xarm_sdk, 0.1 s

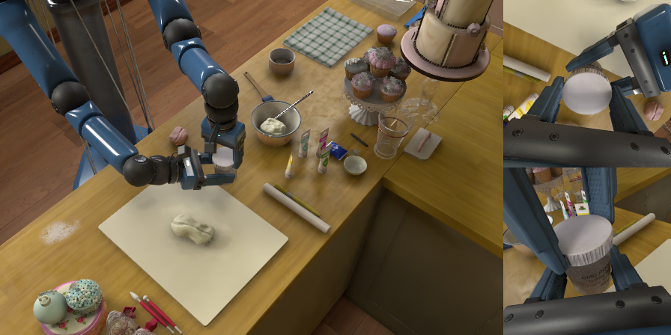R 741 129 1011, 22 93 -29, 97 -23 0, 57. L 742 128 1060, 1 0 -100, -83 -56 -1, 64. Camera 1437 -197 1995, -53 31 -79, 49 87 1
right.set_servo_cartesian([741.1, 129.4, 1011.4, -179.2, -72.9, 75.8])
right.set_gripper_position(518)
left.set_servo_cartesian([742.4, 127.6, 1060.4, -179.7, -0.2, -56.0])
left.set_gripper_position(577)

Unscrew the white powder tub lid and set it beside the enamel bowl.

right.set_servo_cartesian([740.9, 128.7, 1011.5, -179.6, -73.0, 76.2])
right.set_gripper_position(430)
left.set_servo_cartesian([742.4, 129.0, 1066.1, -179.6, -0.2, -50.6])
left.set_gripper_position(491)
